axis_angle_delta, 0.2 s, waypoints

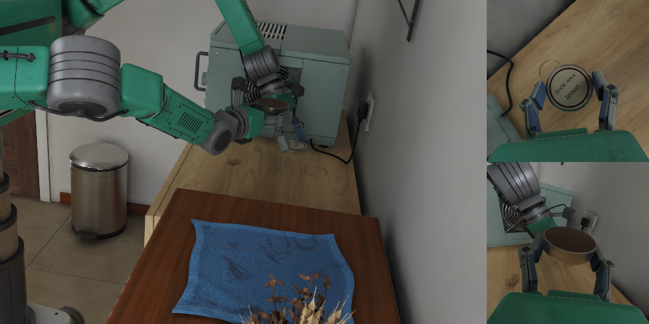R 575 280 188, 39 92 -1, 92 -39 1, 71. L 621 389 78, 54 -21 -81, -36 -93 0, 76. Camera 779 -889 592, -20 89 -41, 96 26 10

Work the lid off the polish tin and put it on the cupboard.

right position: 0.0 0.0 0.0; rotation: 0.71 -0.68 0.20 0.2; gripper: 5.5
left position: 0.0 0.2 -4.2; rotation: 0.90 0.42 0.10 0.1; gripper: 5.5
